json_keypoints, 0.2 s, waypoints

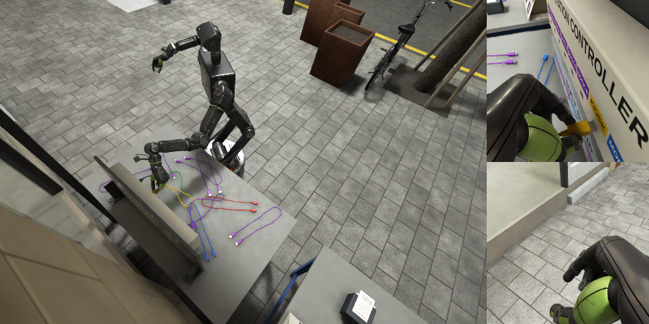R 396 -450 184, 40 46 -79, 75 -67 -1, 18, tips 15 23 125, 15 69 125, 6 44 74, -10 40 66, -21 39 60. L 547 647 209, 46 30 -84, 54 -84 -1, 3, tips 15 -34 124, 16 -58 125, 7 -45 62, -10 -43 56, -22 -42 50. Base. Camera 373 1298 1310, -25 -51 -82, -94 34 8
{"right": {"points": [347.7, -504.4, 279.3, 381.4, -436.8, 184.1, 409.9, -462.3, 183.8], "thumb": [14.9, 23.3, 124.7], "index": [15.4, 69.3, 125.1], "middle": [6.2, 43.6, 74.0], "ring": [-10.1, 40.2, 65.9], "little": [-21.4, 39.1, 59.7]}, "left": {"points": [492.1, 611.2, 309.1, 552.9, 637.9, 208.5, 540.5, 657.1, 208.6], "thumb": [15.1, -33.8, 124.0], "index": [15.7, -58.3, 125.5], "middle": [6.5, -45.2, 62.4], "ring": [-10.3, -42.6, 55.8], "little": [-21.8, -41.8, 50.5]}, "base": [0.0, 0.0, 0.000]}

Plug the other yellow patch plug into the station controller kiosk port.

{"right": {"points": [346.6, -504.5, 279.7, 380.4, -437.0, 184.5, 408.8, -462.3, 184.2], "thumb": [15.2, 23.3, 123.8], "index": [15.2, 69.5, 125.1], "middle": [5.9, 43.7, 73.2], "little": [-20.8, 38.6, 59.5]}, "left": {"points": [500.9, 617.2, 308.7, 563.4, 641.3, 208.7, 552.6, 658.1, 207.9], "thumb": [20.3, -62.7, 111.0], "index": [21.7, -28.2, 110.5], "middle": [6.5, -44.5, 63.3], "ring": [-10.5, -42.9, 55.6], "little": [-21.1, -41.0, 51.0]}, "base": [0.0, 0.4, 0.000]}
